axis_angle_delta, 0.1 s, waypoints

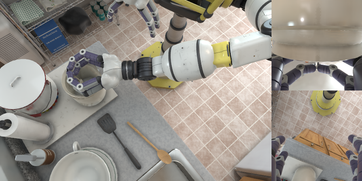R 449 -129 228, 0 0 -100, -12 99 0, 202, tips 29 -117 235, 29 116 235, -29 116 235, -29 -116 235. L 845 -220 253, 52 -85 -9, 85 52 0, 13, tips 29 23 212, 29 -16 212, -29 -14 210, -29 15 210. Camera 985 199 999, -28 -16 -95, -50 86 0

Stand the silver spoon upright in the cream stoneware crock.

right position: 0.0 0.0 0.0
left position: 0.1 0.1 0.0; rotation: -0.22 0.11 -0.97 0.6; gripper: 3.4; thumb: 0.0 1.5 0.4; index: 0.0 -0.9 0.4; middle: 0.0 0.4 -0.2; ring: 0.0 -0.4 -0.2
